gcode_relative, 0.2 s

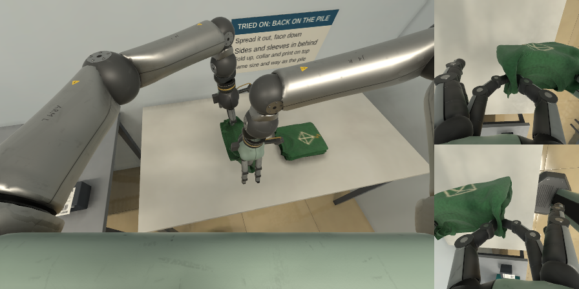R 417 -96 301, 13 2 -99, -97 -20 -13, 1, tips 0 -22 144, 23 83 143, 0 -3 144, -23 78 145. L 591 -56 307, -5 -16 -99, -98 -20 8, 2, tips 0 20 144, 23 -78 145, 0 1 144, -23 -87 141. Base. Head 0 57. Camera 126 -1 845, 54 0 -84, 0 -100 0

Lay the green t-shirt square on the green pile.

T1 G91 G1 X-0.1 Y0.0 Z0.0 A0.0 B0.0 C0.0 S0.0
T2 G91 G1 X-0.1 Y0.0 Z0.1 A0.0 B0.0 C0.0 S0.0
M100 (base) 22.0 -57.4 0.0
